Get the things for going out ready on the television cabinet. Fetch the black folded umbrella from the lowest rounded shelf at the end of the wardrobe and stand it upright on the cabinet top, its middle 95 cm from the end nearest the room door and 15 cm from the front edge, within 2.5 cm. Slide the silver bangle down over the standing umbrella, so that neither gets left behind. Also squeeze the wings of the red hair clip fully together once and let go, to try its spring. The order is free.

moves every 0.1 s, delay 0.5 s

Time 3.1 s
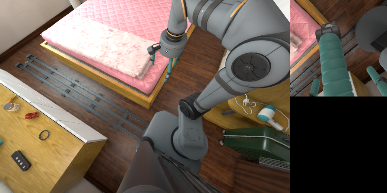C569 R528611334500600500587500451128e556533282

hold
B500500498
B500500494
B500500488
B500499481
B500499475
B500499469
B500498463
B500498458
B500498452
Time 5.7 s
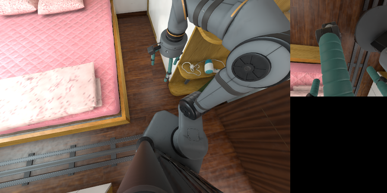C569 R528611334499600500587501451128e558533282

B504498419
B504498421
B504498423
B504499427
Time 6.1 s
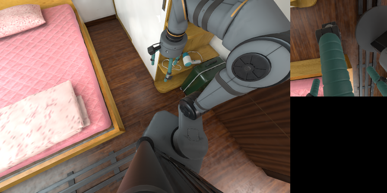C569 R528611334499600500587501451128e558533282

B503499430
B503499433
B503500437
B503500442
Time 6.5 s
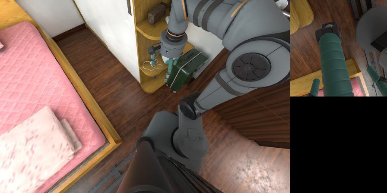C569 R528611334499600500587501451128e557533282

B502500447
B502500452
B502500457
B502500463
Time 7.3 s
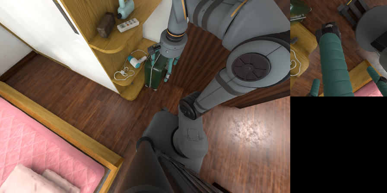C569 R528611334499600500587501451128e557533282

B500500493
hold
hold
hold
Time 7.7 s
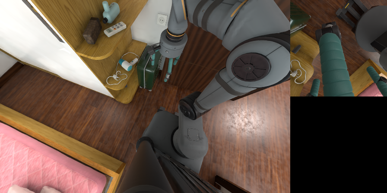C569 R528611334499600500587501451128e556533282

hold
hold
hold
R500502500
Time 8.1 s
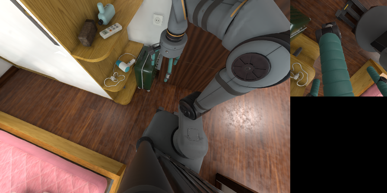C569 R528611334500600500587500451128e556533282

R500507500e500507500
R500512500e500513500
R500516500e500518500
R500520500e500519500
R500525500e500521500
R500525500e500521500
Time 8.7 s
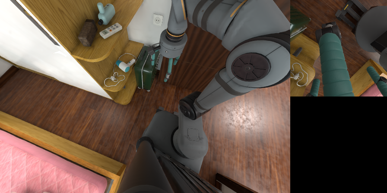C569 R528611334500600500587500451128e556534282

R500523500e500521500
R500521500e500521500
R500521500e500521500
R500521500e500521500
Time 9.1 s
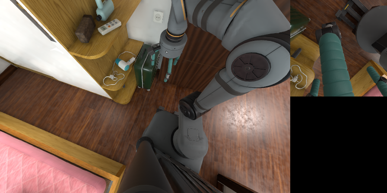C569 R528611334500600500587500451128e556535282

R500521500e500521500
R500520500e500521500
R500521500e500521500
R500520500e500521500
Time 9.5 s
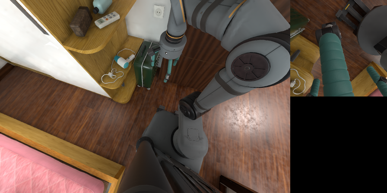C569 R528612334500600500587500451128e556535282

R500521500e500521500
R500521500e500521500
R500522499e500521500
R500520500e500521500
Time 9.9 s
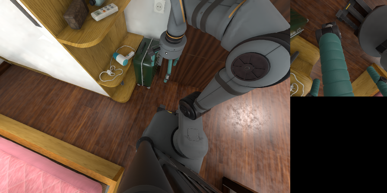C569 R528612334500600500587500451128e556535282

R500520500e500521500
R500520500e500521500
R500521500e500521500
R500521500e500521500
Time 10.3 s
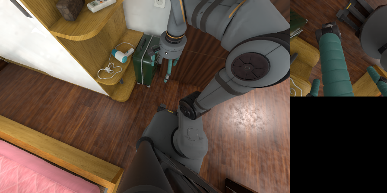C569 R528612334500600500587500451128e556535282

R500521500e500521500
R500520500e500521500
R500519500e500521500
R500517500e500521500
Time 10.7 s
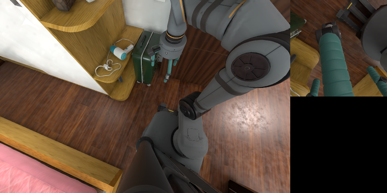C569 R528612334500600500587500451128e556535282

R500513500e500518500
R500507500e500510500
hold
hold
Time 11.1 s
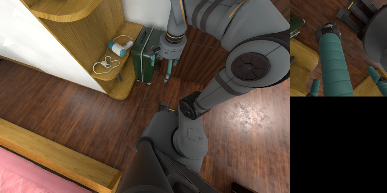C569 R528612334500600500587500451128e556535282

hold
hold
R496506505502499501477
R490513510505497502500
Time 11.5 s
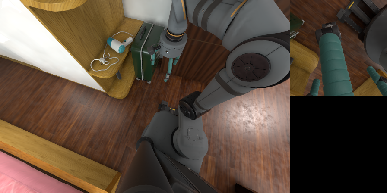C569 R528610334500600500587500451128e556533282

R482523517509496504500
R475532524513495506500
R469537527515495509500
R467537526515496511500
R467536524516497513500
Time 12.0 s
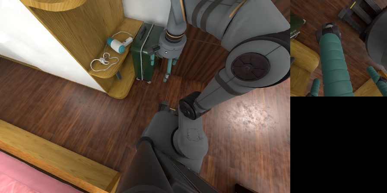C569 R526613336498600503588503453122e555533282

R467535521515499514500
R468534519515500515500
R470532518514501515500
R473531517514502515500
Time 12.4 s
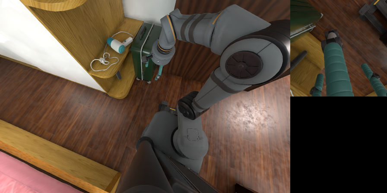C569 R514628347487597522590521461105e552534285

R474531515514502515500e480527534
R475530511514501514500e473535529
R476529509514500514500e469545525
R477529508514500514500e472554518
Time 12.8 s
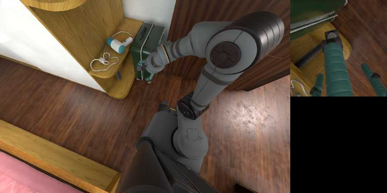C569 R500643356469585541583546468105e546536295

R479530507514499513500
R480530504515498512500
R481529502515496512500
R482529499515494510500
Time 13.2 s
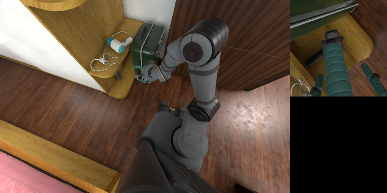C569 R489657362455567558571567478105e534550308

R483529496515492509500
R484528493514489507500
R487525492512489505500
R490519492508491504500
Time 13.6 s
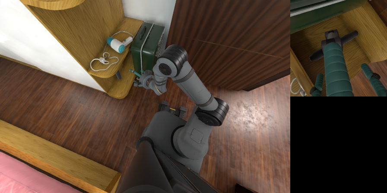C569 R480669365443544569558581496105e523577312

R493512494505493502500
R498506498503496501500
hold
hold
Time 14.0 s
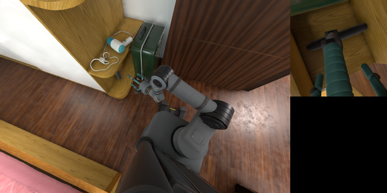C569 R474680362430524567548585520105e522604314

hold
R496500504
R490500509500499500500
R482501518500497500500
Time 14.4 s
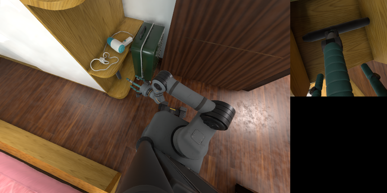C569 R472684361425519564545585528105e524611315

R475502525500496501500
R470502530500496501500
R468501533501496501500
R468501533501495501500
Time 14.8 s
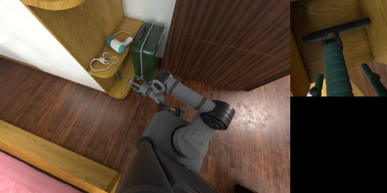C569 R470684363425519563545585528105e524611317

R468502533500495500500
R470502531500496500500
R472501528500496500500
R480501521500497500500
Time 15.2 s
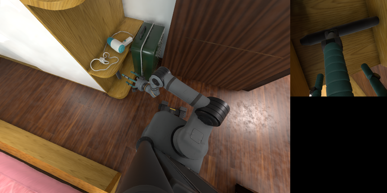C569 R458684375421516559541586532105e522614325

R488500513
R495500506
R498500502
R500500501500500500500
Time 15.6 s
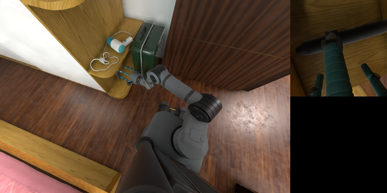C569 R445685389416514553537586535105e520620332

R500500500
hold
hold
R495502503
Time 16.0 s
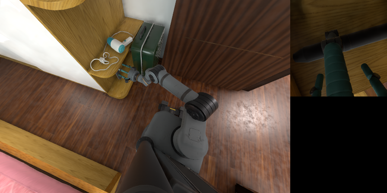C569 R441685393416514552537586536105e519621333

R489503507
R483503510
R480501512
R478501513
R479500512
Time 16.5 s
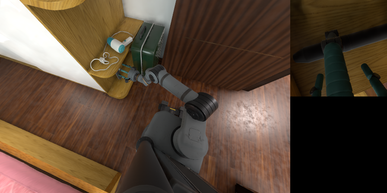C569 R441685393416514552537586536105e518622334

R484500510
R488500508
hold
R498500501
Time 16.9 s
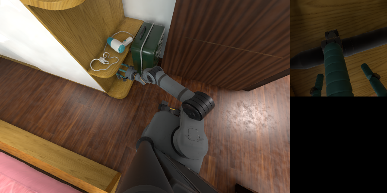C569 R433686397415514551536586536105e514627334

hold
R499500500500500500460
R500500500500500500460
R500500500500500500460
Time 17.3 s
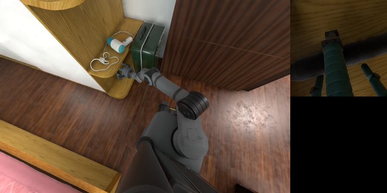C569 R427686401415514552536586536105e511630334

R500500500500500500460
R500500500500500500460
R500500500500500500467
hold
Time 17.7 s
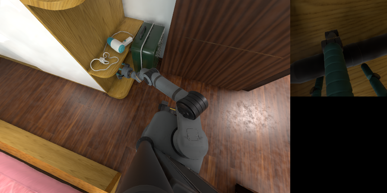C569 R427686402416514552537586536103e511630334

hold
hold
hold
hold
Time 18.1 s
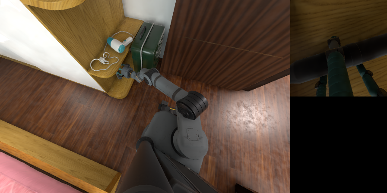C569 R427686402416514552537586536070e511630334

hold
hold
hold
hold
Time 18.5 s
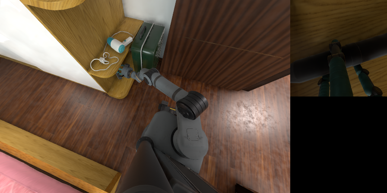C569 R427686402416514552537586536063e511630334

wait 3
R500496500
R501493499
R505488497
R512488493
R522490486
R531496480
R537499474
R539499469
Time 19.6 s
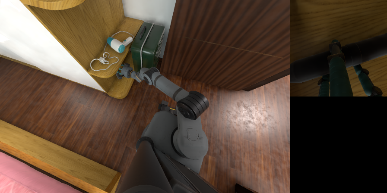C569 R428684401416515552537586536063e511626334

R539499465
R538499465
R539499466
R541497467
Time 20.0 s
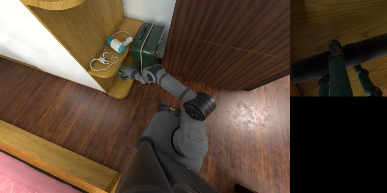C569 R440682392416515552537586535063e518618333

R543491474500501501500
R544483483500503501500
R546477491501504501500
R548473496501505501500
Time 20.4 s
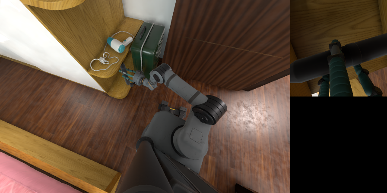C569 R457682377416515552538586535063e527613328

R547471498501506501500
R547470499501507501500
R546469500501507501500
R547468501501507501500
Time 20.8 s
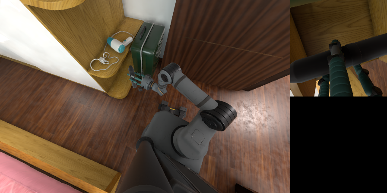C569 R477676369419515556539586533063e538605325

R546468501501507501500
R545468501501507501500
R545467502501507501500
R547467502501507500500
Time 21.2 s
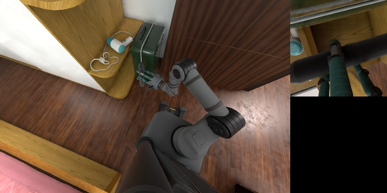C569 R497663368425515564542586529063e551593322

R547467502501507500500
R546467502501508501500
R546466501501508501500
R545466500501508500500
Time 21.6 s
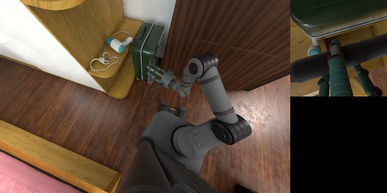C569 R517650368432515572545586525063e565580317

R544467500501508500500
R543468499501507500500
R543468498501507500500
R544467496501508500500
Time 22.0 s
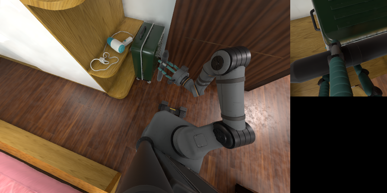C569 R537635368441515579547586519063e580565309

R545467495501508501500
R544467494501508501500e515484438
R543467493501508500500e509490430
R541466489501507499500
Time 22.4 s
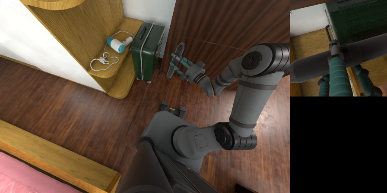C569 R556622367450515585550586514063e592552296

R533474492500506499500
R522482496501504500500
R510491498501502500500
hold
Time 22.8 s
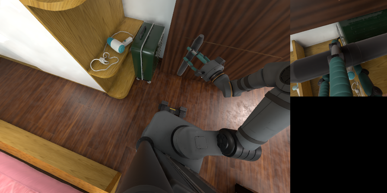C569 R575608364460514591550586509063e598545273

R500499500
hold
hold
R500497500e501499501
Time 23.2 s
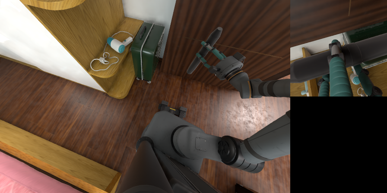C569 R585600361466515593551586505063e599540261

R500493500e500494500
R500488500e500488500
R500484500e500484500
R500479500e500480500
R499476500e499478498
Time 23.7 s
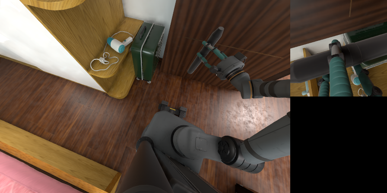C569 R585600361466514593551586506063e600541261

R499474500e498477496
R500476500e499479497
R501480500e500481499
R500481499e501481500
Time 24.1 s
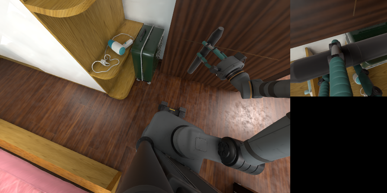C569 R585600361466514593551586505063e600541261

R500480500e500480501
R500479500e500481500
R500481500e500482499
R500481499e500481500
